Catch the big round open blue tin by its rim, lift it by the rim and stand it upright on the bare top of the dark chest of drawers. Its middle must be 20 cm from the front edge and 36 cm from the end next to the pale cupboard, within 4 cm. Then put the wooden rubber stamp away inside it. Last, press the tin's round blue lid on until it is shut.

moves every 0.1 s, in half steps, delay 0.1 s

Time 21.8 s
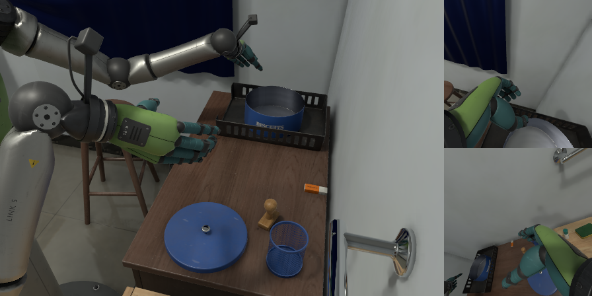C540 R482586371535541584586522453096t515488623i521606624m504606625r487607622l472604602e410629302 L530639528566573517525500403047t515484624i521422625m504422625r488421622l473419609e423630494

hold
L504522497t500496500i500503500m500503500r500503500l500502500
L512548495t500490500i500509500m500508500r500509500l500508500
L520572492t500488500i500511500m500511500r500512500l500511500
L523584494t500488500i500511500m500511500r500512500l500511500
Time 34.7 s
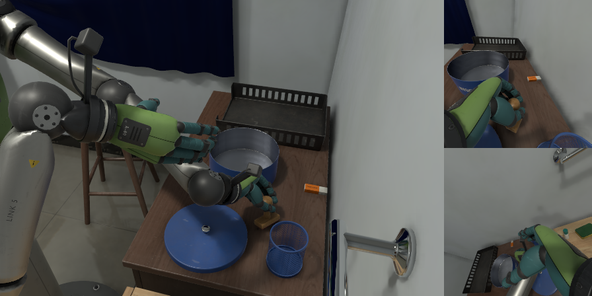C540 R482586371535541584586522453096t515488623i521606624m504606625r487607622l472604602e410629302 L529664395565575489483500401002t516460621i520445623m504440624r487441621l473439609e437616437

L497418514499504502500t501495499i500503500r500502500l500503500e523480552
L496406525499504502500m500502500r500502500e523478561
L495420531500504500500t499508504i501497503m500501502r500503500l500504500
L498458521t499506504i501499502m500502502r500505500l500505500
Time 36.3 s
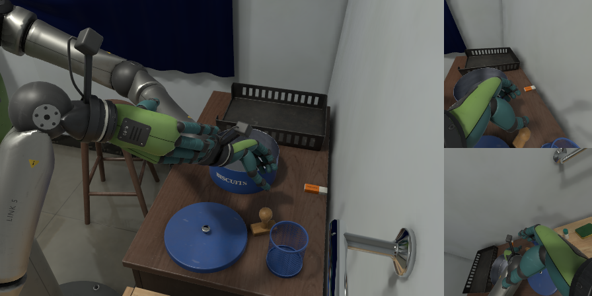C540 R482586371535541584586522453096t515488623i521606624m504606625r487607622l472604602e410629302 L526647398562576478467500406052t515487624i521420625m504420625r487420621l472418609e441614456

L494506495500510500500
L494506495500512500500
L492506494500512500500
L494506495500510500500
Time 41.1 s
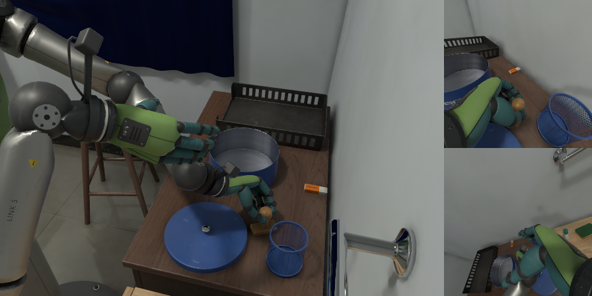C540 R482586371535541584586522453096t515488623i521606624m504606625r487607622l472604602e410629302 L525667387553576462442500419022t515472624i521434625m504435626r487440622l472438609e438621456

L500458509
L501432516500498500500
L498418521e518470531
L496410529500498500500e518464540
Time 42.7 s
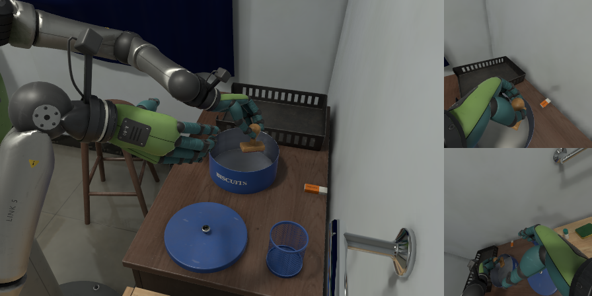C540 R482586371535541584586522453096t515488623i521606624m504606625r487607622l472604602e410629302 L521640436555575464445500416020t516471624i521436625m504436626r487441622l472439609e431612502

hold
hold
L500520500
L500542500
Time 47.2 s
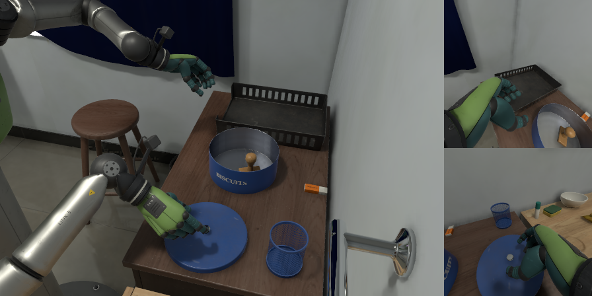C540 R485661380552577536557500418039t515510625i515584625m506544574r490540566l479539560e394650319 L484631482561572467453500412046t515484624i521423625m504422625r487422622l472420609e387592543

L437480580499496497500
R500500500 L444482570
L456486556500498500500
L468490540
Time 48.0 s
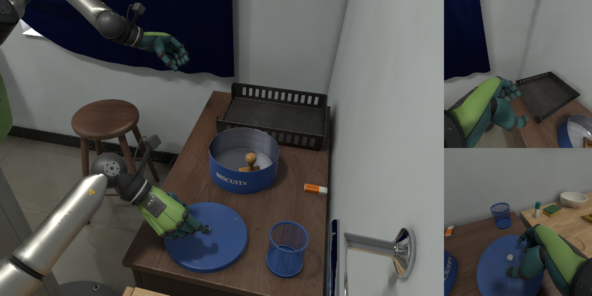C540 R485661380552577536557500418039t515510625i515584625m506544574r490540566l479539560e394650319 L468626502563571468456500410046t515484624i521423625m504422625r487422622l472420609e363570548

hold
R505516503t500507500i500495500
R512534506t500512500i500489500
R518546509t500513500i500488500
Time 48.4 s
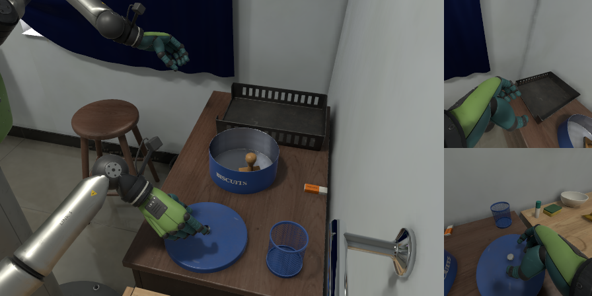C540 R486665381552577536557500418031t515515625i515579626m506544574r490540566l479539560e394651320 L468626503563571469456500410046t515484624i521423625m504422625r487422622l472420609e363570548

R519548512t500511500i500488500
R513540509t500500499i500497500e503502508
R509526505t500505499i500493499m500500499r500501498l500500498
R506514501t500503500i500497500m499500500r500501500l501500500
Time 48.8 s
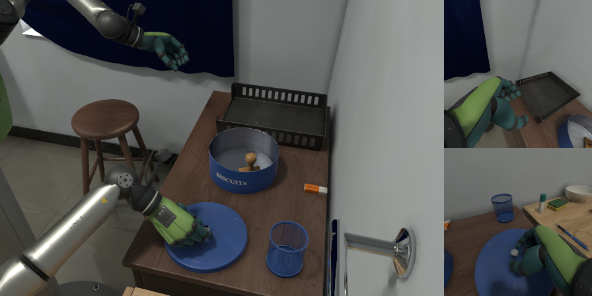C540 R489673382552577536557500418019t515523624i515569625m507544574r490540566l479539560e394651322 L468626502563571469456500410046t515484624i521423625m504422625r487422622l472420609e364570548

Rt500502500i500496500
Rt500507499i501494499m500500499r500500499l500500499
Rt500512497i502488497m500500497r500500497l500500497
Ri501489497
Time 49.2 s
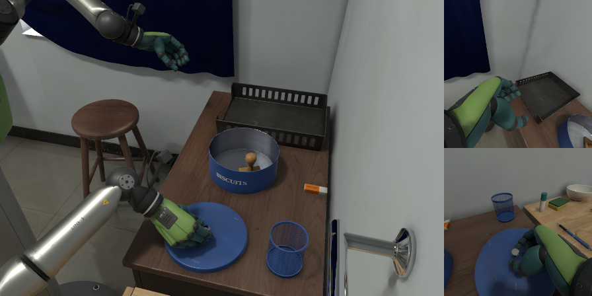C540 R489674383552577537557500418010t517528624i516563625m506544572r490541565l479539558e394651322 L468626503563571469456500410046t515484624i521423625m504422625r487422622l472420609e364570548

R500502500t499509498m500500497r500500497l501501497
R500500500m500500497r500500497
R500500500i501492498m500500497l501501498
Rt499508498i501491498m500500497r500500497l500500498
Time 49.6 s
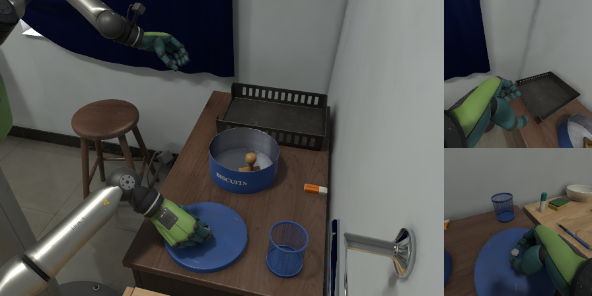C540 R490674382552577536557500418007t517530623i516561625m506544568r490541560l479540554e394651323 L468626503563571469456500410046t515484624i521423625m504422625r487422622l472420609e364570548

Rt499505499i501495499m500500497l500500498
Rt499502500i500498500m500500497r500501497l500500498
R499496502r500501499l500501499
R502480505500496500500m500501500
R505456507500492500500t499504500i500495499m500500501l500500501
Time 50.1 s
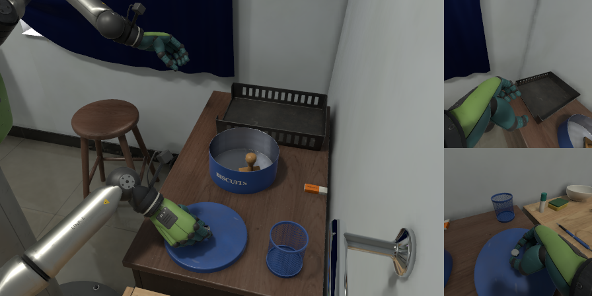C540 R490672383551577537558500419009t516529624i516562625m506544565r490541558l479541553e395651323 L468626503563571469456500410046t515484624i521423625m504422625r487422622l472420609e364570548

R507428508500490500500t500505499
R508410515500486500500t501505499i501494499e538476495
R515406528500484500500t502506498i501493498e550470503
R524416541500484500500t501507498i501492497m500501499r499501499l500501499e554470518
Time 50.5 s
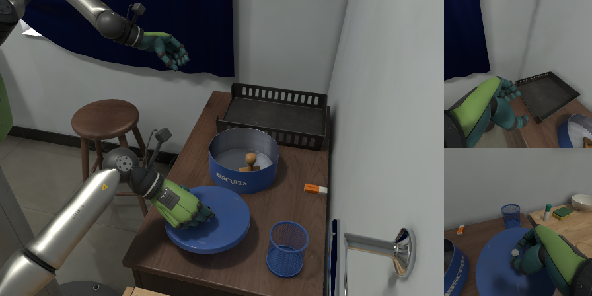C540 R492655387548577542566500425008t515530624i516562626m506544566r490541559l478540554e402647322 L468626502563571469456500410046t515484624i521423625m504422625r487422622l472420609e364570548

R534442562500482500500t501508498i501491497m500501498l500501498e554474539
R541472577500482500500t501510498i501491497r500501498e550478552
R541488579500486500500t502511497i502490497m500500498r500501498e542482555
R535496567500488500500e532484548
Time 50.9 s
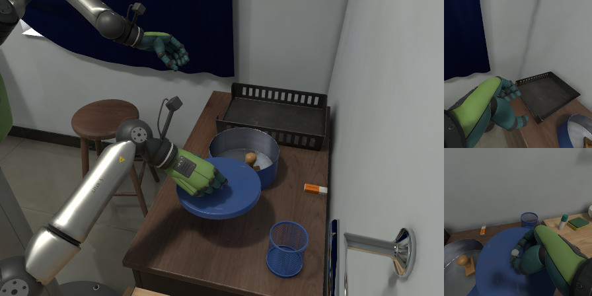C540 R499647402542578547574500433008t516530624i515561625m506545564r490543557l478541552e413642332 L468626503563571469456500410046t515484624i521423625m504422625r487422622l472420609e364570548

R526500549501492498500l500500499e520488535
R518500531501494498500
R508500515
hold
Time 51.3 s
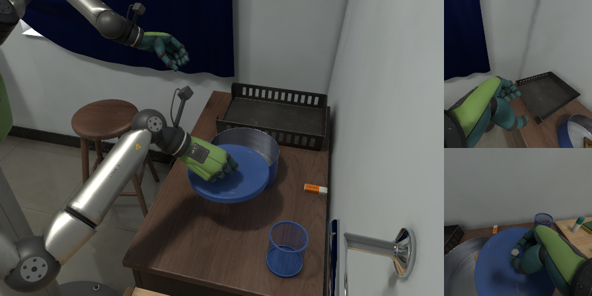C540 R504647410540577549578500437007t516531624i516561625m506545563r490543556l478541551e416640338 L468626503563571469456500410046t515484624i521423625m504422625r487422622l472420609e364570548

hold
hold
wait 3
R506500519
R516500539499500502500
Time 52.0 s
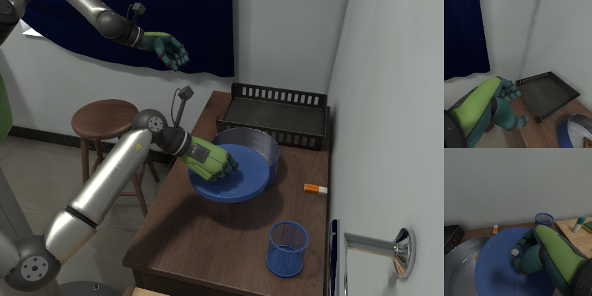C540 R504647410540577549577500437007t516531624i516561625m506545563r490543556l478541551e417640339 L468626502563571469456500410046t515484624i521423625m504422625r487422622l472420609e364570548

R525500562 L499500502
R529502575499500502500e529472566
R531504585498500504500e543450560
R533504584e553432554
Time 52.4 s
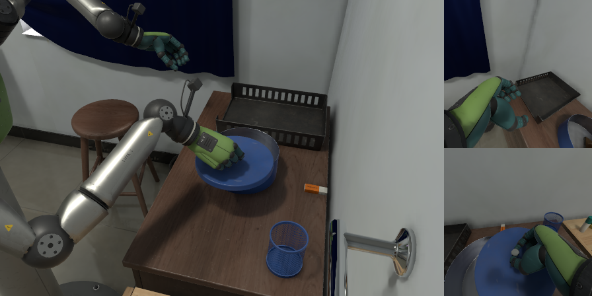C540 R509648425538578549578501437007t516531624i516561625m506545563r490543556l478541551e423633352 L468626503563571469456500410046t515484624i521423625m504422625r487422622l472420609e363570548

R530506574501500503500e545432548
R524508559e532442543
R517510542e520458535
R510510525e511476523
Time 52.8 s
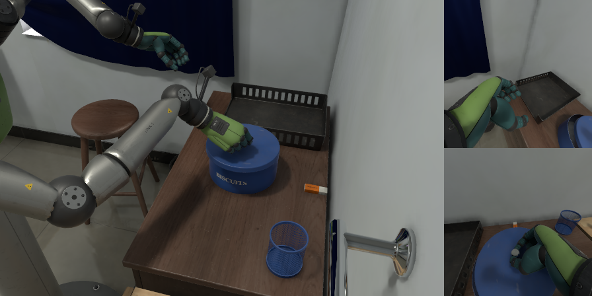C540 R515649440537579549578503437007t516531624i516561625m506545563r490543556l478541551e431621362 L468626503563571469456500410046t515484624i521423625m504422625r487422622l472420609e363570548

R505506512500500500500e505488512
hold
hold
hold
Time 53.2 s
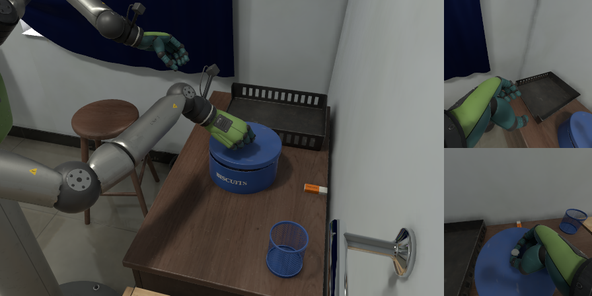C540 R516650442537579549578503437007t516531624i516561625m506545563r490543556l478541551e431619363 L468626503563571469456500410046t515484624i521423625m504422625r487422622l472420609e363570548

R498502499
R498504499e502496496
R498506499e505494496
R498508499e504494497
R497512501e501498498
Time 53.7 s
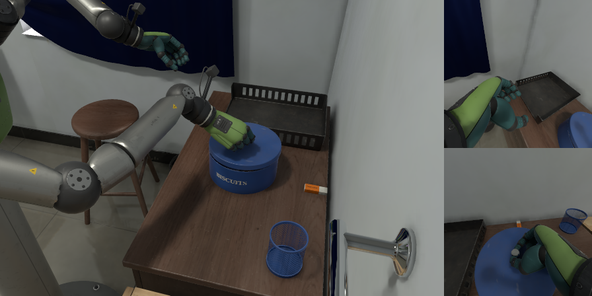C540 R516652442537579549578503437007t516531624i516561625m506545563r490543556l478541551e432618363 L468626503563571469456500410046t515484624i521423625m504422625r487422622l472420609e363570548

R500510500e501498498
R500510500t503510497i501490497e501498498
R500510500e500498500
R500510500e500498500
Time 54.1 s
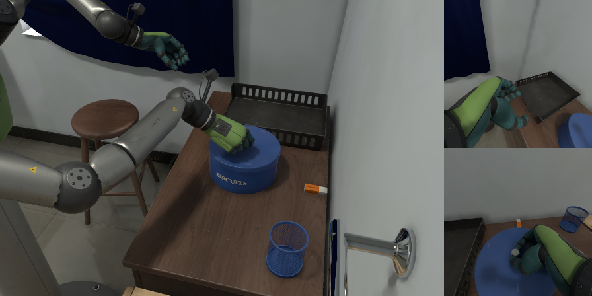C540 R515654442537579549578503437007t517531624i516561625m506545563r490543556l478541551e432618362 L468626503563571469456500410046t515484624i521423625m504422625r487422622l472420609e363570548

R500510500e502498501
R500512500e502498501
R500512500e502498501
R500516500e500498500
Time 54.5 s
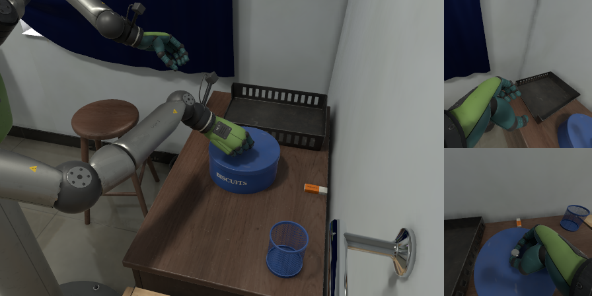C540 R516656442538579549577503437007t517530624i516561625m506545563r490543556l478541551e433617362 L468626503563571469456500410046t515484624i521423625m504422625r487422622l472420609e363570548

R502500501500500500500
hold
hold
R500500500
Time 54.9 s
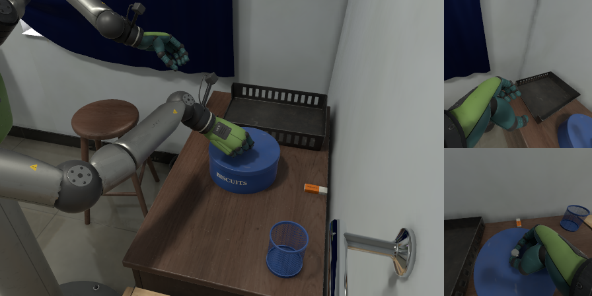C540 R516656442538579549577502437008t517530624i516561625m506545563r490543556l478541551e433617362 L468626503563571469456500410046t515484624i521423625m504422625r487422622l472420609e363569548

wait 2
R498498499t501509498i501493498
Rt500503499i500497499
R499496497t500499500i500500499e507488495
R497492496t500498500i500501500e512482490
R499476497t500498500i500501500e514472489
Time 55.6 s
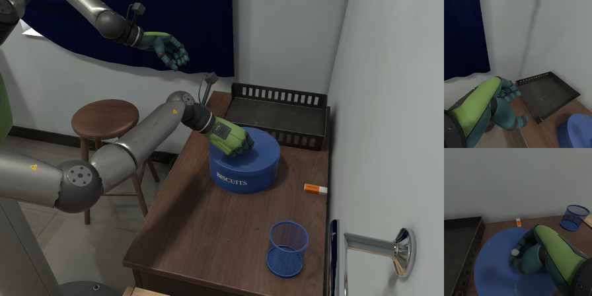C540 R515655442538579549577502437010t517529624i515562625m506545563r490543556l478541551e434615361 L468626503563571469456500410046t515484624i521423625m504422625r487422622l472420609e363570548

R499458497t500498500i500502500e520458488
R494436490t500494500i500506500m500500502r500499502l500499502e529436474
R487420478t499489500i500512500m500500504r500497504l500499503e533422456
R470424458499500502500t499485500i500517500m500497506r500498506l501497504e524438436
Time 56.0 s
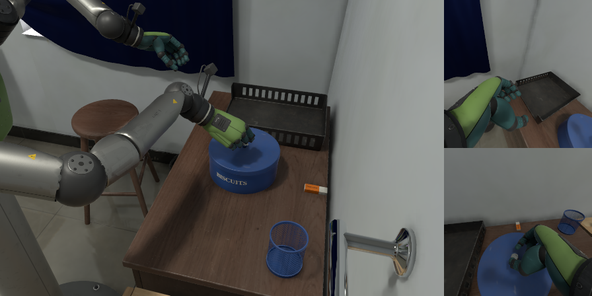C540 R514645440538578549577502437016t517525624i515567625m506545564r490542557l478541552e440603355 L468626503563571468456500410046t515484624i521423625m504422625r487422622l472420609e363569548

R457434442t499488500m500499508r500499504l501499505e512464423
R456448442t499493500i500508500m500500506r500500502e504480426
R463456450m500501505r500500502l501500503e500484437
R472468463r500500502l500500502e499488454
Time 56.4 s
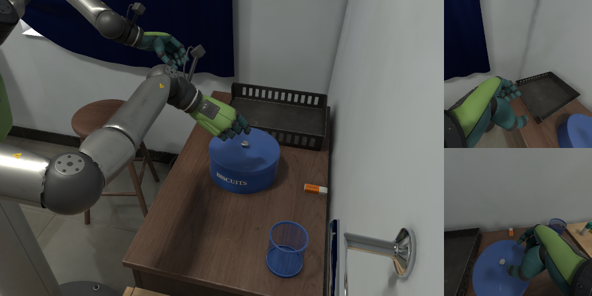C540 R506631429538579549577502437036t516512624i515582625m506543572r490540562l478539557e441597340 L468626503563571468456500410046t515484624i521423625m504422625r487422622l472420609e363569548

R481480475r500500502l500500502
R491490487r500500502
Rr500500502
hold
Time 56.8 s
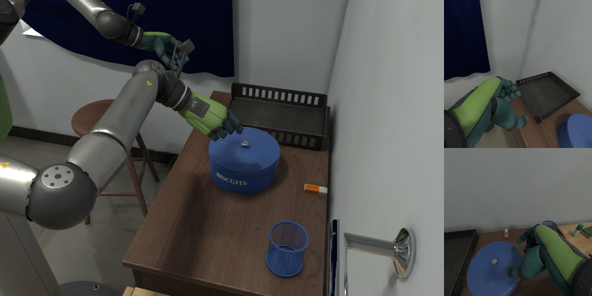C540 R502627424537579549578502437037t515511624i515582625m506543574r490540565l478539559e441596336 L468626503563571469456500410046t515484624i521423625m504422625r487422622l472420609e363569548

Rr500500501
hold
hold
hold
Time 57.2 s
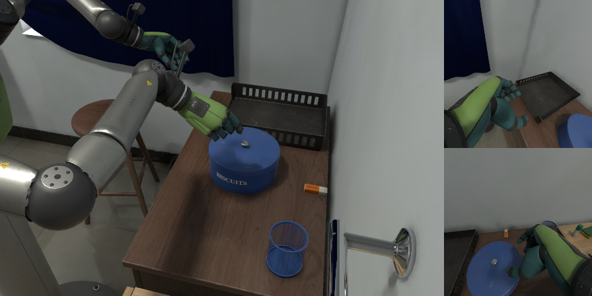C540 R502627424537579549578502437037t515511624i515582625m506543574r490540566l478539559e441596336 L468626503563571469456500410046t515484624i521423625m504422625r487422622l472420609e363570548

hold
hold
hold
hold
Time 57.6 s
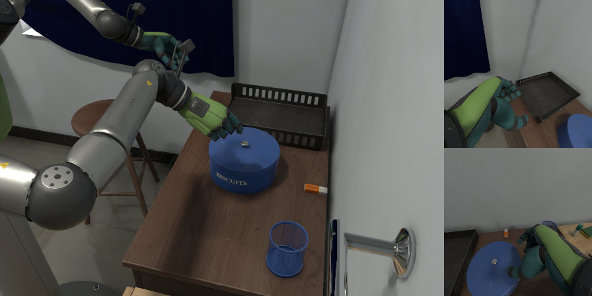C540 R502627424537579549578502437037t515511624i515582625m506543574r490540566l478539559e441596336 L468626503563571469456500410046t515484624i521423625m504422625r487422622l472420609e363570548

done
